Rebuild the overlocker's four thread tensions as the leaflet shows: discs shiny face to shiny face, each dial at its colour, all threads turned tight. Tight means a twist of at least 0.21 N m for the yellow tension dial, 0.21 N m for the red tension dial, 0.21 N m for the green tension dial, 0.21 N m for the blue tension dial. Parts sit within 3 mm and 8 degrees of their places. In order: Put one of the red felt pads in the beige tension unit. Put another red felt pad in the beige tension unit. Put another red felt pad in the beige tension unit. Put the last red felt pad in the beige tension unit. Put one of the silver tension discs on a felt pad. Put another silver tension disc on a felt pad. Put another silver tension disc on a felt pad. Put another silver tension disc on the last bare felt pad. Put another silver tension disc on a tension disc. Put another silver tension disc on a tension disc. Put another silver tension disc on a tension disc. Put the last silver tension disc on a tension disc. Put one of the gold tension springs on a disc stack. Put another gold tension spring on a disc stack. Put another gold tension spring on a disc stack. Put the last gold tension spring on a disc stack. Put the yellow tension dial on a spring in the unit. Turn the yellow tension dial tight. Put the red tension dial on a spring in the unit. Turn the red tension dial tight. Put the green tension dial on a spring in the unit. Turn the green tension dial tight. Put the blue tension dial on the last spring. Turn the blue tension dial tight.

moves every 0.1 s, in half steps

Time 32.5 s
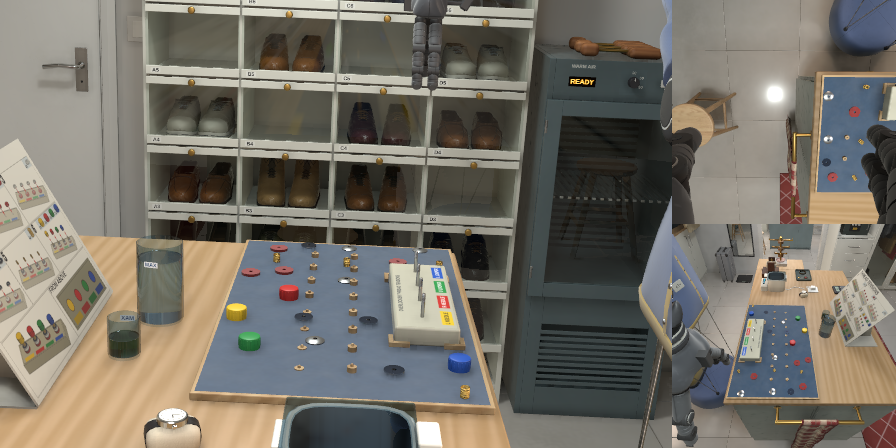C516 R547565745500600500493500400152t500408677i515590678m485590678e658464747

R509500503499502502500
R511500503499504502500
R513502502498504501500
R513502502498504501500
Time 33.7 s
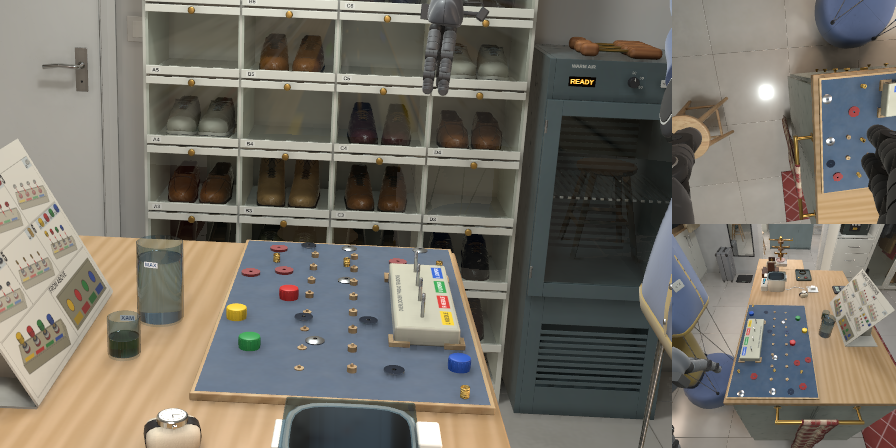C516 R556570749496600492484492402152t500408677i515590678m485590678e670473754

R520512504494506502500
R520512502494504502500
R519514501494504502500
R519516501494506502500
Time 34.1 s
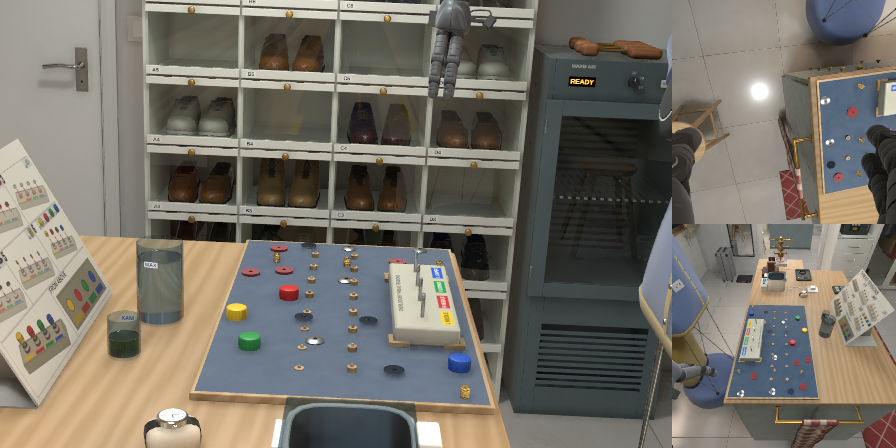C516 R559573750494599488480487403152t500408677i515590678m485590678e676479758

R518518499492506502500
R518518499492506502500
R516520497492506502500
R515522493492504502500
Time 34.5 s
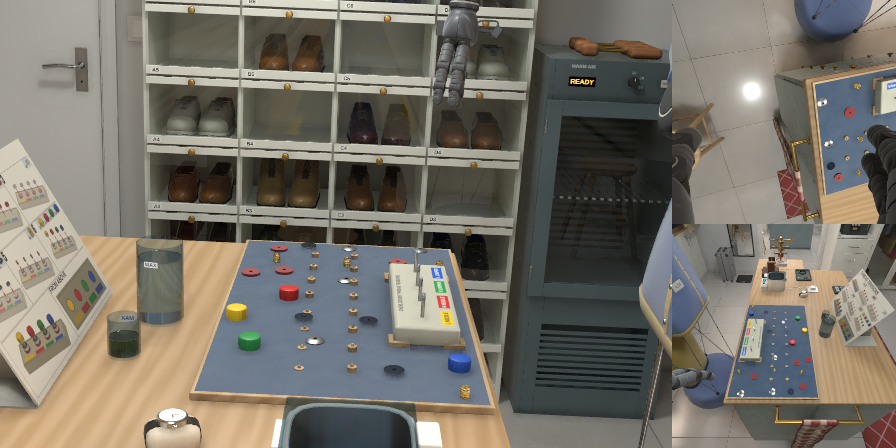C516 R563578750491598482476481405152t500408677i515590678m485590678e681487762

R514522492492504500500
R514522490492504500500e516548524
R511524488490504503500e516554526
R511526488490504501500e513550523
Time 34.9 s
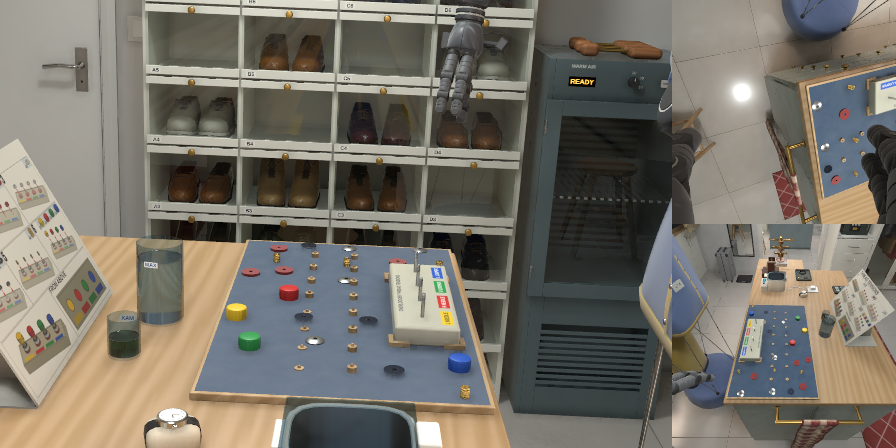C516 R565584748489596476473474407152t500408677i515590678m485590678e686497767

R511524486490504501500e510548520
R507526481490502501500e511552522
R506526477490502501500e508552520
R505526475490502501500e506554521
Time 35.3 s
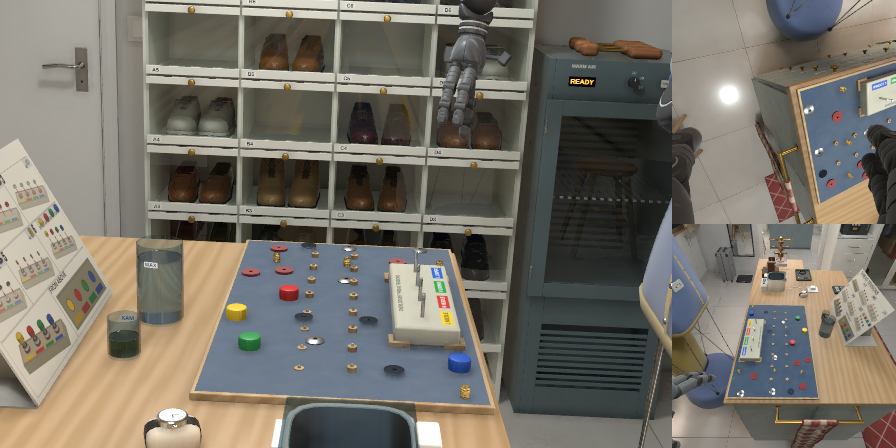C516 R566590745488594469471466410152t500408677i515590678m485590678e688507771

R503526474490502501500e504554520
R500526473490500501500e502556520
R497524470492500500500e495552518
R497522468492500500500e494550516
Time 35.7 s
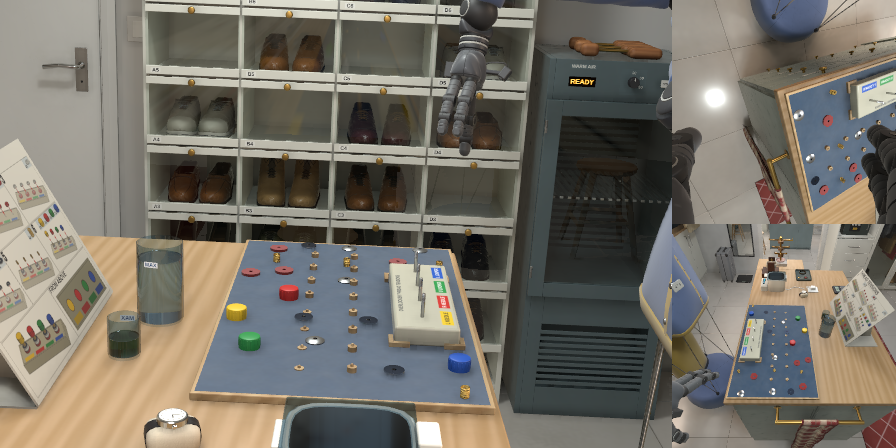C516 R566596739487592462471460413152t500408677i515590678m485590678e688519775

R495524464490500501500e494552516
R493522462490498501500e493552517
R490520461490498501500e486550515
R490520459492498500500e483548513
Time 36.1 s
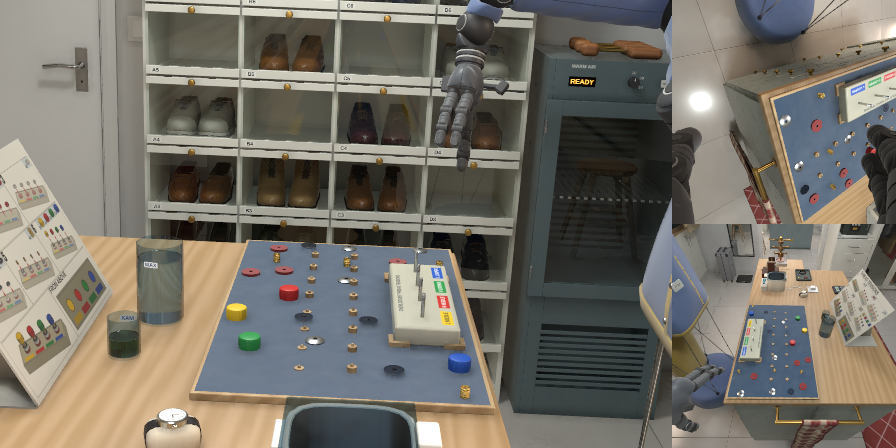C516 R564602732486588455472453416152t500408677i515590678m485590678e686531779

R491518457492496500500e481546512
R490516453492496500500e481546512
R487514452492496500500e476544511
R486512452492494500500e472540511
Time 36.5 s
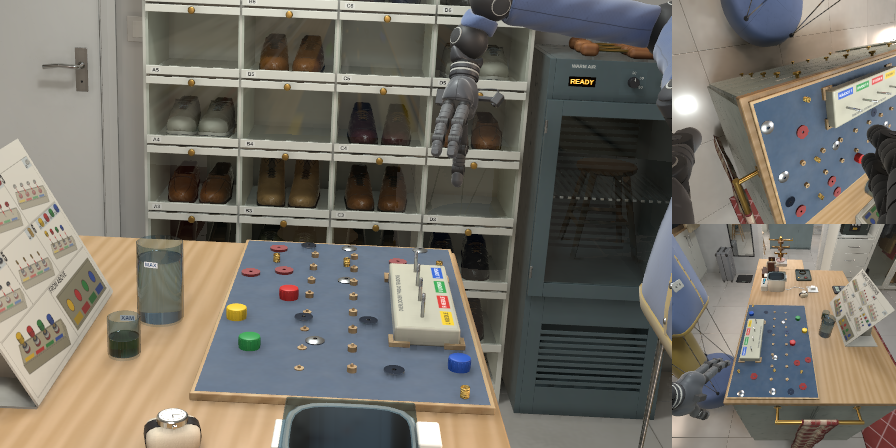C516 R561606722488585450474448419152t500408677i515590678m485590678e681541782

R487510450492494500500e471540509
R486508448494494500500e467538508
R486506448494494500500e466530506
R486506448494494500500e466530506
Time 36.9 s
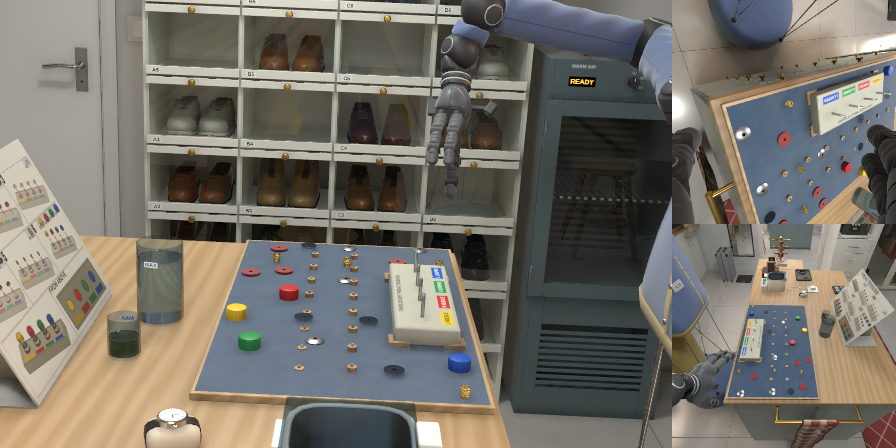C516 R558609711490583445478444420152t500408677i515590678m485590678e672550784

R488504447496492499500e459528504
R488502447496492499500e459524504
R488500447496492499500e459522504
R488496447498492501500
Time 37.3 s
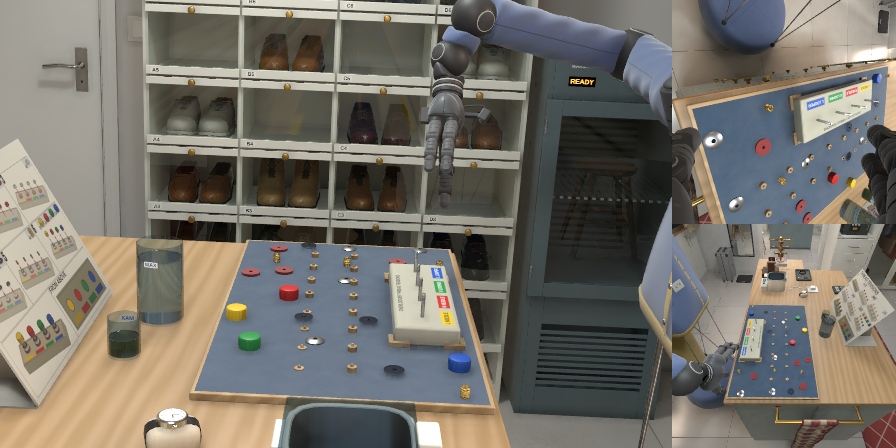C516 R555610700494581441482441421152t500408677i515590678m485590678e663556785

R490496447498492501500
R491498448498492501500
R491496448500492500500
R493494450500490500500e456508499
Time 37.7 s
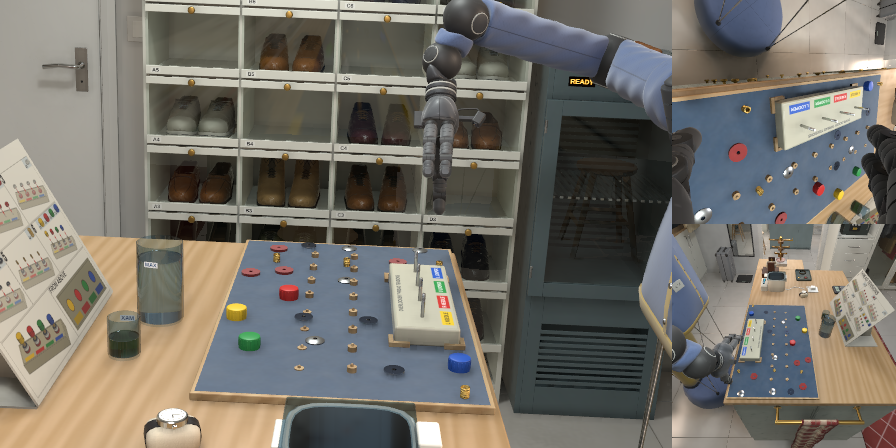C516 R552610689498580441487441420152t500408677i515590678m485590678e652559785

R494492452500490500500
R496490453502492499500
R496492453502492499500
R497490455502492499500
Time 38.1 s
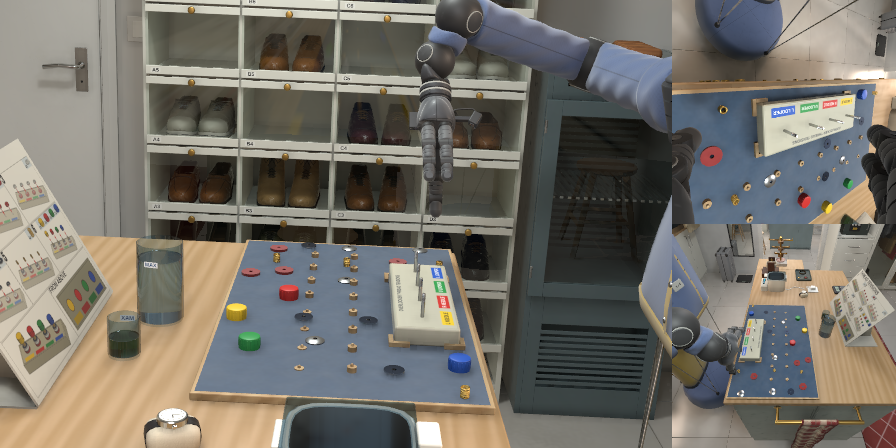C516 R551608679502581441492442419152t500408677i515590678m485590678e640561784

R497490457504492499500e461482495
R500490458504492499500e469460493
R501486456506490500500e460456491
R501484449506488500500e450458488
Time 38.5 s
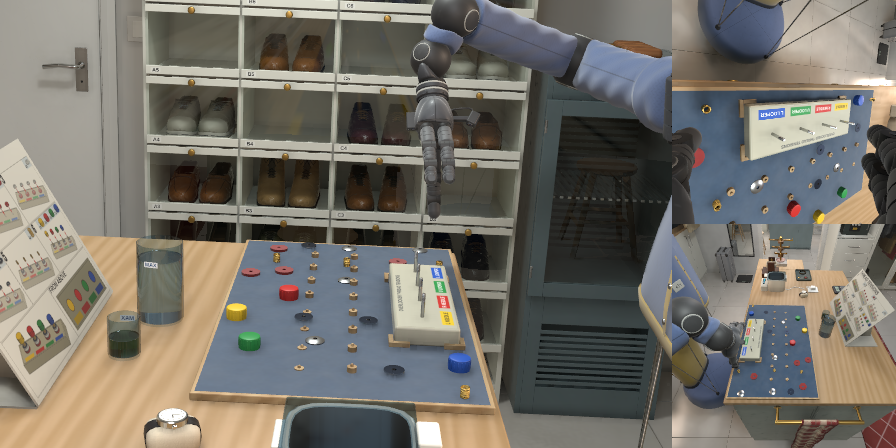C516 R550607673505582443496443418152t500408677i515590678m485590678e633558783

R501486449508488500500e447464489
R502488458508492500500e457468488
R503490468506494500500e470476492
R505490474506494500500e472476492
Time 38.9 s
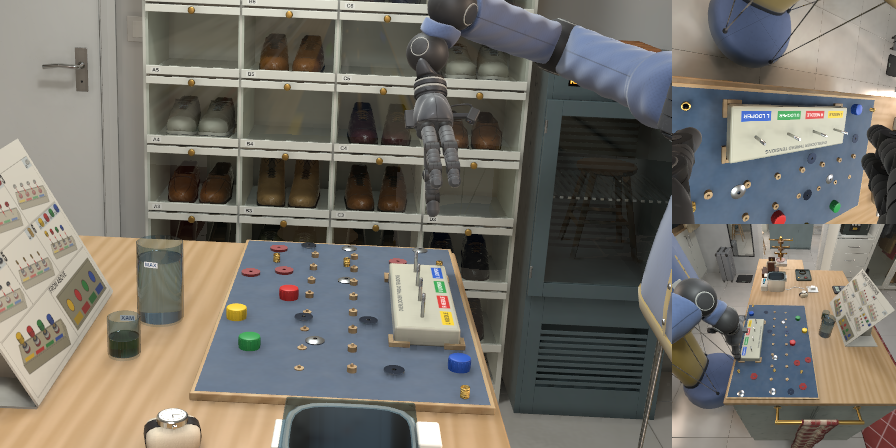C516 R550605664509585448501448415152t500408677i515590678m485590678e622551781

R505490474507494502500e472478490
R505490474507494502500e474478489
R505490475508494500500e472476492
R504490480508494500500e474474489
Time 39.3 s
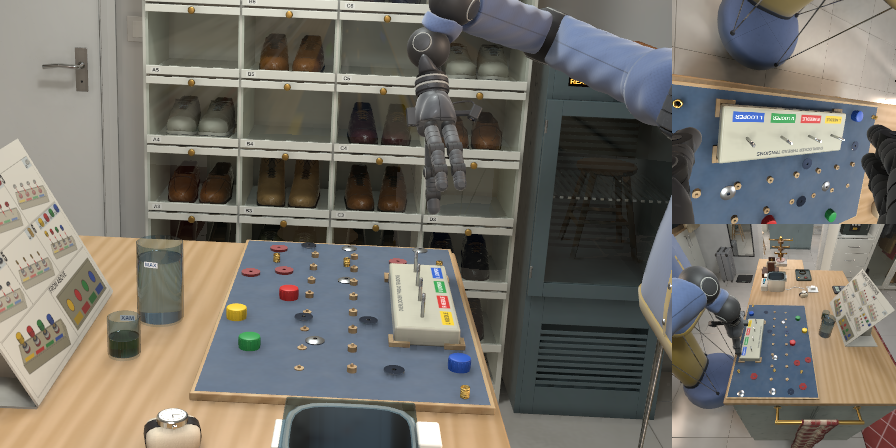C516 R551604659511588454505453412152t500408677i515590678m485590678e614545778

R505490482508496500500e481470491
R506490484509496502500e483474493
R506490484509496502500e483474493
R506492486506496500500e486474489
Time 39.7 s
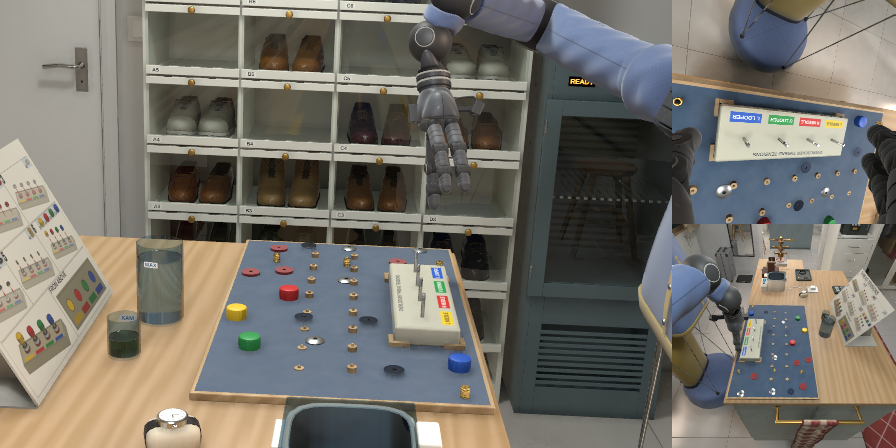C516 R552602656512591459508458409152t500408677i515590678m485590678e609538775

R507492488506496500500e489474491
R507492489509496502500e487476491
R505492490509498502500e489474491
R503492491507498502500e493474490
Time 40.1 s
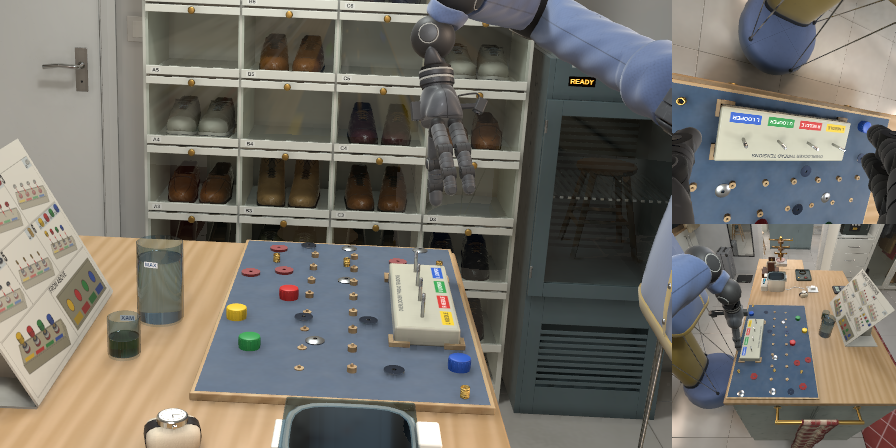C516 R552601654512593465511464408152t500408677i515590678m485590678e605531772

R504492493507498502500e493478492
R507494494506498500500e493482492
R507494494506498500500e496480493
R505494494506498500500e496480493
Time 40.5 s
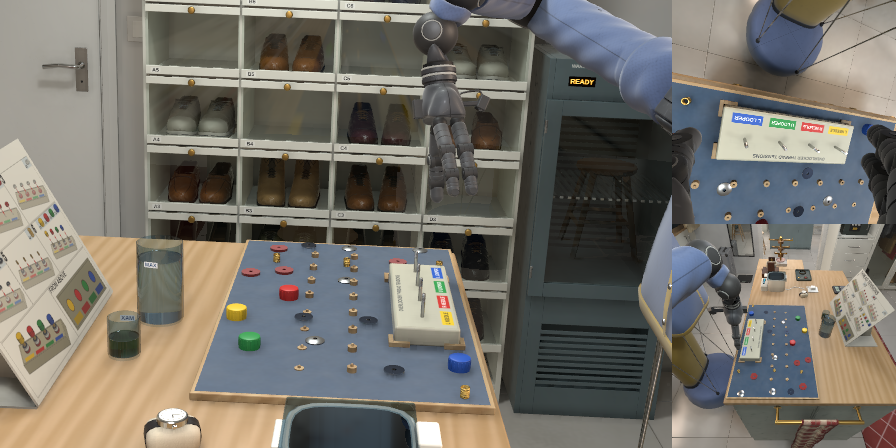C516 R553601654512594469512468406152t500408677i515590678m485590678e603526770

R505492494507500502500e496482493
R505494494506500500500e497486497
R505494496504498501500e501486496
R503494497504498501500e501488498
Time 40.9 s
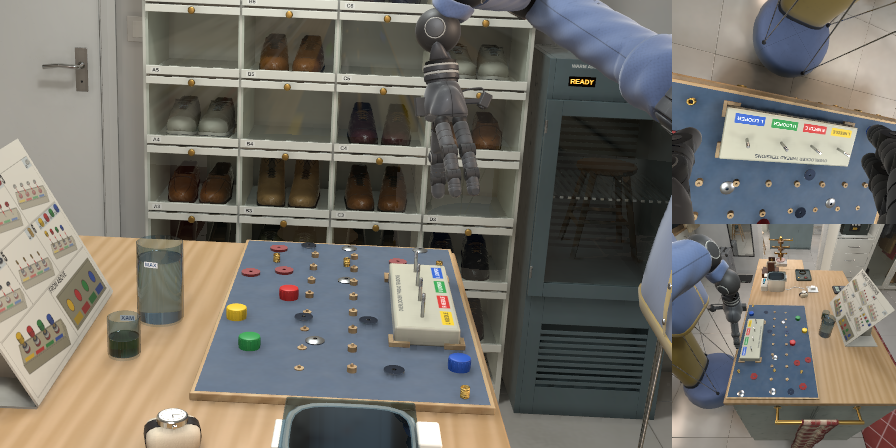C516 R554600653512596473513472405152t500408677i515590678m485590678e601521768

R503494497504500501500e501488498
R503494497504500501500e501490498
Re504492499
R503496497502500501500
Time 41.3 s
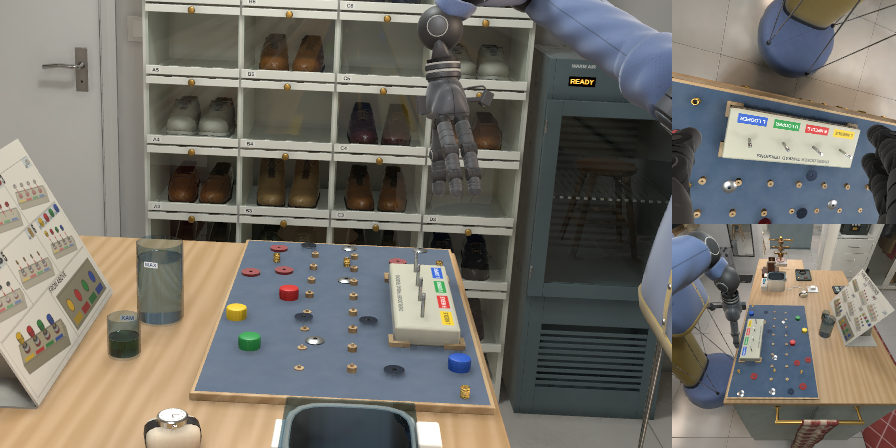C516 R554599653512596476514475404152t500408677i515590678m485590678e600518767

R503496497502500501500
hold
R501496498502500499500
hold
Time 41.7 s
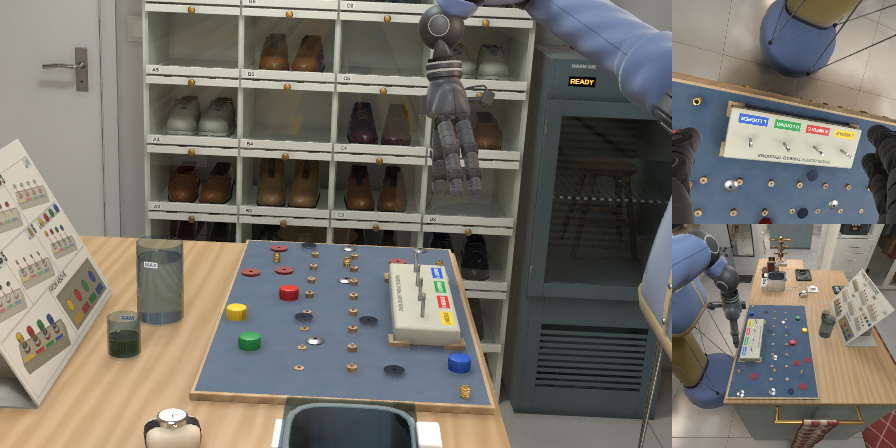C516 R554599653511597477514476404152t500408677i515590678m485590678e600516766

hold
hold
R504498499
hold
R505496496
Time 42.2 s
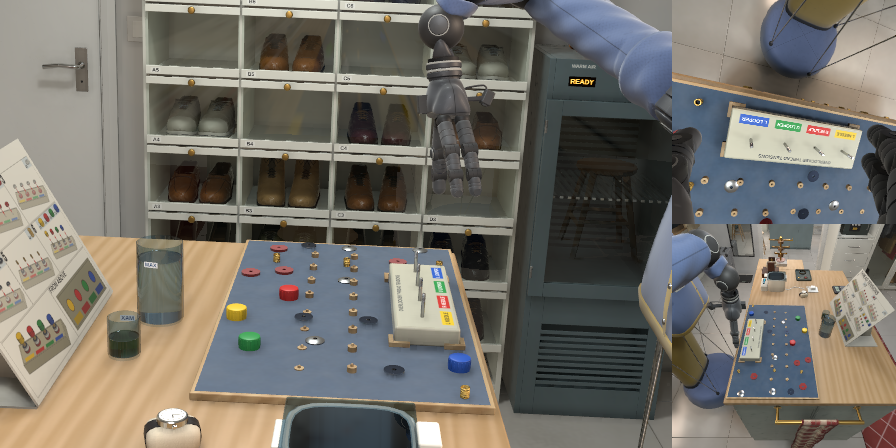C516 R554599653511597478514476404152t500408677i515590678m485590678e600516766

hold
hold
hold
R493492504501500502500t500508500i500492500m500492500e515486500
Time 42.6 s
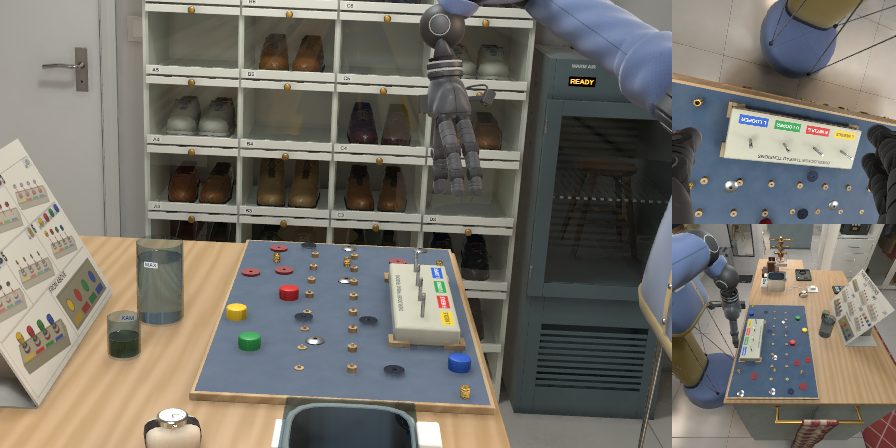C516 R554599653511597478514476404152t500408677i515590678m485590678e600516766

R484488509502500501500t500512500i500488500m500488500e518470497
R475492514502500501500t500511500i500489500m500489500e515468495
R472500517502500501500t500509499i500490499m500490499e513472494
R468502520502500501500t500507500i500489500m500489500e513472494
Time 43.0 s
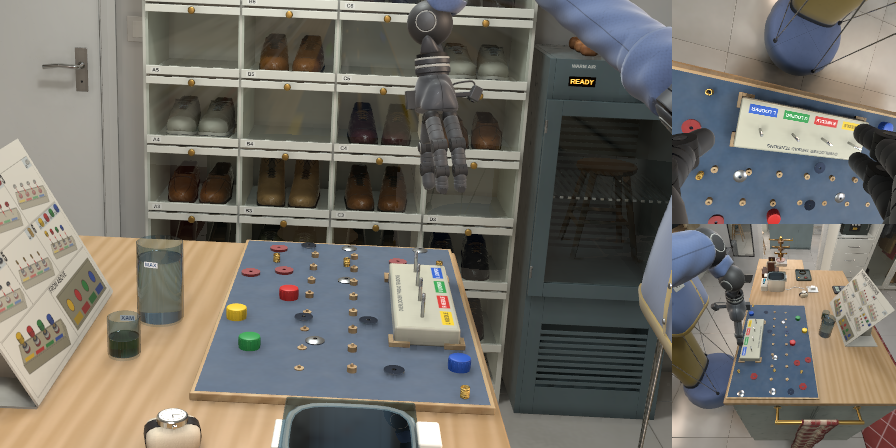C516 R548598657511597479514477404130t500422677i515575678m485575678e602509764

R470504519502500501500t500506500i500489500m500489500e510474493
R470504517503500503500t500506500i500488500m500488500e503486495
R470504517503500503500t500507500i500489500m500489500e497498497
R470506517505500503500t500507500i500489500m500489500
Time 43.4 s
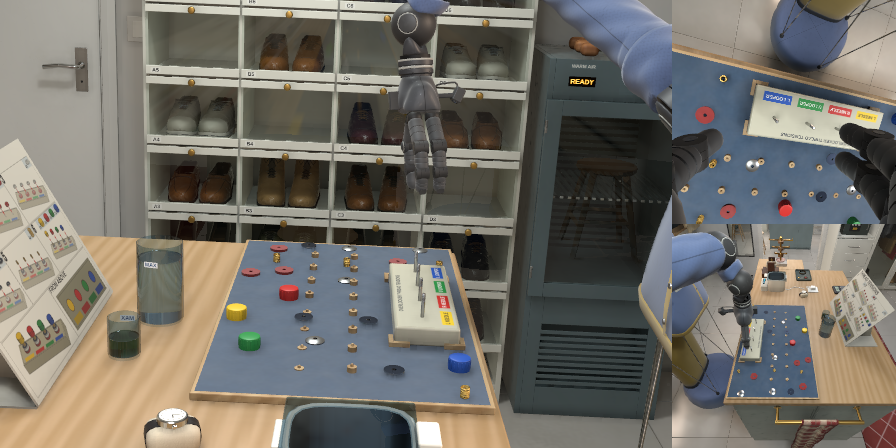C516 R541600662510598481514479403109t500430677i515561678m485561678e602505762

R470508517t500508500i500489500m500489500
R470508517503500503500t500508500i500488500m500488500
R470508519503500503500t500509500i500488498m500488498
R470508519505500503500t500509499i500488492m500488492
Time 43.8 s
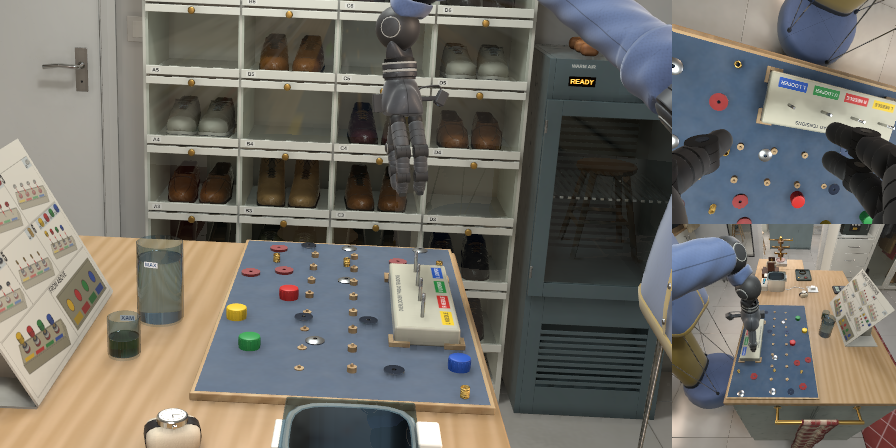C516 R534602667509598483515482403085t500440677i515548677m485548677e600505761

R470508517505500503500t500509500i500488487m500488487
R469508516505500503500t500509500i500488484m500488484
R472510517t500511496i500489489m500489489e493500496
R472510517503500503500t500512491i500490494m500490494
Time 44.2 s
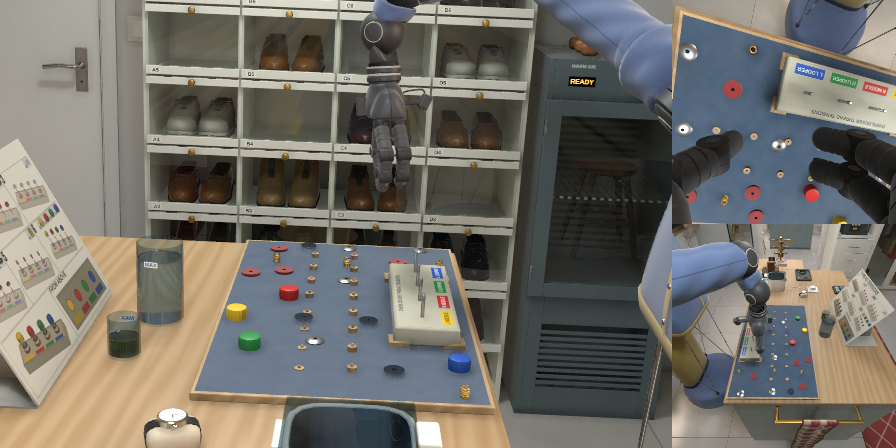C516 R527605671508599485515484402058t500452675i515532661m485532661e597505760

R472508517505500503500t500512486i500497498m500497498
R470508517505500503500t500512485i500496499m500496499
R470510517505500503500t500510490m500498500
R472512517503500503500t500508495i500498500
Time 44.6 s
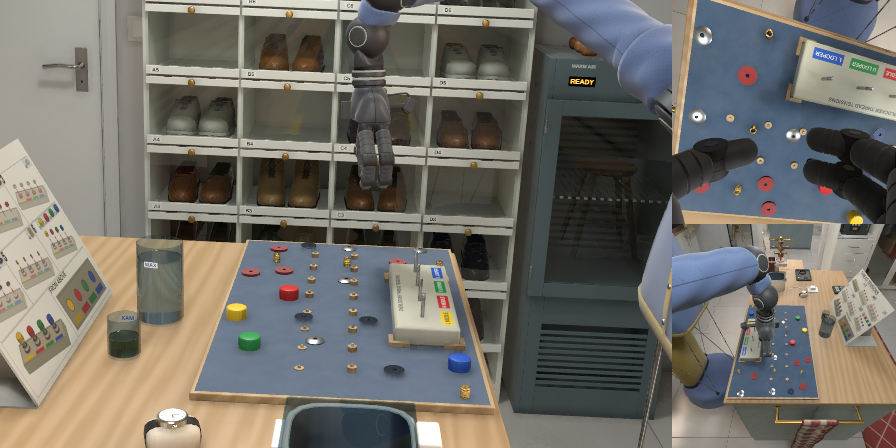C516 R520607676507599488515487402038t500467659i515528660m485528660e594505758

R472512517503500503500t500503501
R470510517505500503500t500498503i500496499m500496499
R472510517505500503500t500495501i500499500m500499500e487498491
R472510517505500503500t500504498
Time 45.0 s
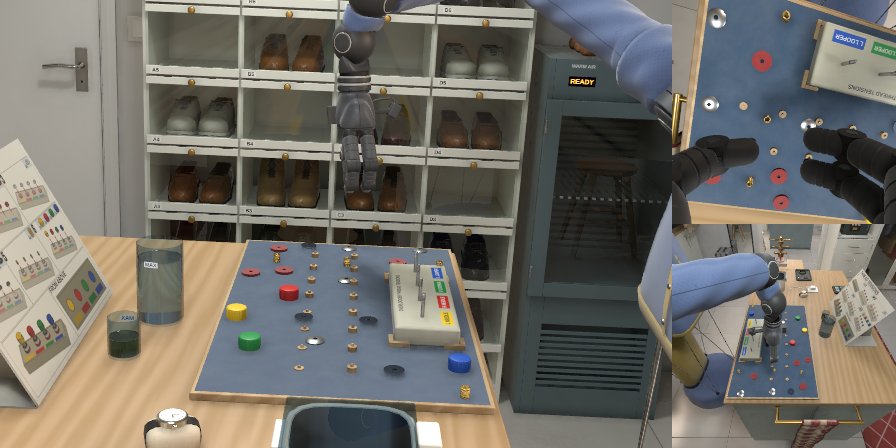C516 R513611680505599491515490402037t500466661i515526660m485526660e591505757

R472510517504500505500t500505498i500502501
R472512517503500503500m500501500
R472512517505500503500i500501500m500501500
R470512517505500503500
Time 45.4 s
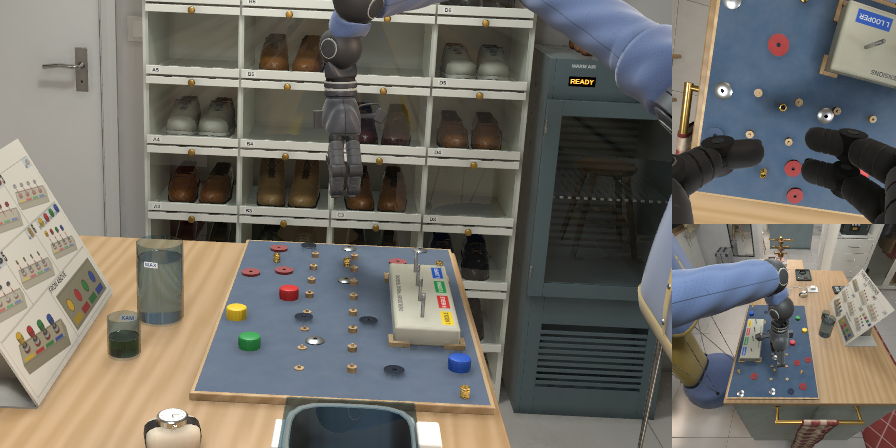C516 R506614684504600494516493402033t500471659i515527660m485527660e588506755

R470512517503500503500
R472512517503500503500
R474512516505500503500e485502492
R474514516e484502490
